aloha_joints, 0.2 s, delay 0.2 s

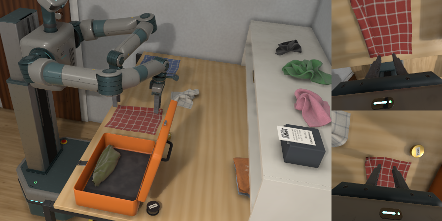R joints 99 19 -101 89 -81 82 -112, 635 -52 84, -1 0 -100, 1 -100 0, 43. L joints 104 8 -101 120 98 -76 110, 411 -53 83, 0 0 -100, 0 -100 0, 42. Torso joints 590. Base. Camera 884 -1458 1068, -12 81 -57, 98 19 6
[1.809, 0.140, -1.754, 2.097, 1.703, -1.323, 1.923, 0.33, 1.732, 0.336, -1.764, 1.562, -1.416, 1.439, -1.949, 0.33, 0.590, 0.000, 0.000, 0.000]

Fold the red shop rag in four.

[1.771, 0.146, -1.816, 2.116, 1.629, -1.283, 1.941, 0.33, 1.682, 0.315, -1.784, 1.540, -1.465, 1.392, -1.936, 0.33, 0.589, 0.000, 0.000, 0.000]
